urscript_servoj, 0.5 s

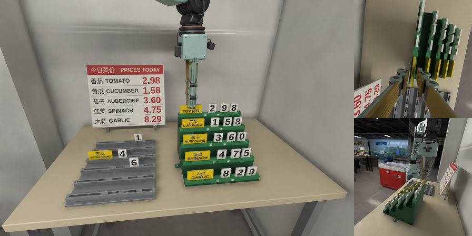R joints -26 48 56 -1 74 27, 921 437 231, 4 0 -100, 0 -100 0, 22. Torso joints 24. Base. Camera 783 -219 456, 11 90 -41, 99 -12 1
servoj([-0.4612, 0.8427, 0.9802, -0.0145, 1.2863, 0.4626])
rq_move(223)
set_torso([0.024])
set_base([0.000, 0.000, 0.0000])

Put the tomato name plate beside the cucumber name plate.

servoj([-0.4965, 0.6983, 1.1368, -0.0154, 1.2771, 0.4982])
rq_move(168)
